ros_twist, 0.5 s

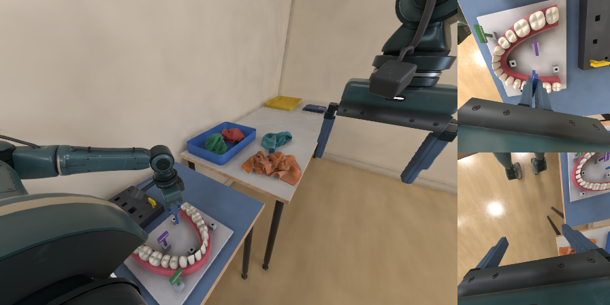R 417 6 493, 0 0 -100, 0 100 0, 110. L 312 429 185, 0 0 -100, 38 93 0, 7. Base. Camera 103 52 649, 70 49 -52, 58 -82 0

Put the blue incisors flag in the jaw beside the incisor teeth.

right_twist: {linear: {x: 0.000, y: 0.000, z: 0.000}, angular: {x: 0.00, y: 0.00, z: 0.00}}
right_gripper: {position: 0.110}
left_twist: {linear: {x: -0.010, y: -0.132, z: -0.054}, angular: {x: 0.01, y: 0.02, z: 0.62}}
left_gripper: {position: 0.006}
cmd_vel: {linear: {x: 0.000, y: 0.000}, angular: {z: 0.000}}
